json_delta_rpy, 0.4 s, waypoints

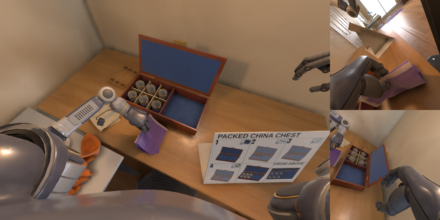R 428 -360 1198, 15 21 -97, 55 79 26, 42, tips 15 18 125, 24 75 125, 6 75 125, -10 40 66, -21 39 60. L 331 156 874, -6 -23 -97, 26 94 -24, 0, tips 17 -43 123, 24 -57 125, 7 -56 125, -10 -43 56, -22 -42 51. Base. Head 9 59. Camera 100 10 1477, 51 8 -86, 16 -99 0

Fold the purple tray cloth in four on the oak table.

{"right": {"position": {"x": -0.2, "y": -0.2, "z": 0.0}, "thumb": {"thumb_x": 0.0, "thumb_y": 0.1, "thumb_z": 0.0}, "index": {"index_x": 0.0, "index_y": -0.2, "index_z": 0.0}, "middle": {"middle_x": 0.0, "middle_y": -0.2, "middle_z": -0.1}, "little": {"little_x": 0.2, "little_y": 0.0, "little_z": 0.1}}, "left": {"position": {"x": 6.0, "y": 22.1, "z": -18.5}, "rotation": {"roll": -3.2, "pitch": 1.1, "yaw": -0.1}, "thumb": {"thumb_x": 1.6, "thumb_y": -20.1, "thumb_z": -9.1}, "index": {"index_x": -2.3, "index_y": 11.1, "index_z": -4.3}, "middle": {"middle_x": -1.7, "middle_y": 9.7, "middle_z": -4.6}, "ring": {"ring_x": -0.2, "ring_y": -0.3, "ring_z": -0.3}, "little": {"little_x": 0.8, "little_y": 0.7, "little_z": 0.5}}}
